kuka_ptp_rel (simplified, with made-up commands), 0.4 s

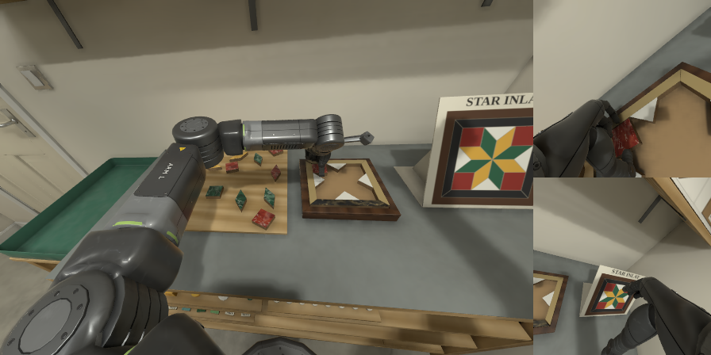R joints 133 18 -83 57 -95 95 -142, 599 -117 1229, 0 0 -100, 100 0 0, 96, tips 15 -12 123, 21 106 124, 4 106 125, -13 107 122, -28 104 102. L joints 103 36 -97 88 56 -82 86, 630 215 880, 1 1 -100, -87 -50 -1, 33, tips 16 -14 109, 16 -79 110, 7 -45 63, -11 -42 56, -22 -42 51. Torso joints 199. Base. Head 36 35. Camera 135 52 1291, 58 48 -66, 58 -81 -8

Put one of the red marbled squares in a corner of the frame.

R: PTP_REL {A1 0.05, A2 0.10, A3 0.02, A4 0.21, A5 0.02, A6 0.05, A7 0.11}
L: PTP_REL {A1 1.27, A2 2.16, A3 1.47, A4 -3.02, A5 1.19, A6 -2.84, A7 -0.55}
L: GRIP(37.4)
L: SET_thumb({thumb_x -0.6, thumb_y 3.5, thumb_z 2.9})
L: SET_index({index_x -0.3, index_y -1.4, index_z 2.8})
L: SET_middle({middle_x 0.0, middle_y 1.0, middle_z 6.3})
L: SET_ring({ring_x 1.2, ring_y 3.3, ring_z 5.4})
L: SET_little({little_x -0.8, little_y 1.0, little_z 2.4})
